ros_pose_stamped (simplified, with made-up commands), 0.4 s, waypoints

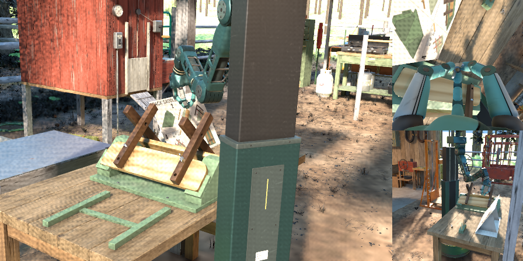R 543 -43 249, -1 -32 -95, -86 -48 17, 11, tips 0 -15 151, 13 7 151, -11 6 150. Base. Camera -1286 780 641, 88 -42 -25, -42 -91 4
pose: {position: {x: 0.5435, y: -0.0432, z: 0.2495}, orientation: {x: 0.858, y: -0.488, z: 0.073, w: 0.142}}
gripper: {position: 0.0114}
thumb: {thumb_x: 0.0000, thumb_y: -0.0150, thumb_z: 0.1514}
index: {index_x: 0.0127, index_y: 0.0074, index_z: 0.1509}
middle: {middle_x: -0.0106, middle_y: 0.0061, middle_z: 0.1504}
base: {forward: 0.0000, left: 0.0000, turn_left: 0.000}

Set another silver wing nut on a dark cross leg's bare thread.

pose: {position: {x: 0.5010, y: 0.0555, z: 0.3026}, orientation: {x: 0.908, y: -0.343, z: 0.136, w: 0.197}}
gripper: {position: 0.0000}
thumb: {thumb_x: 0.0010, thumb_y: 0.0050, thumb_z: 0.1404}
index: {index_x: -0.0072, index_y: -0.0086, index_z: 0.1369}
middle: {middle_x: 0.0064, middle_y: -0.0049, middle_z: 0.1393}
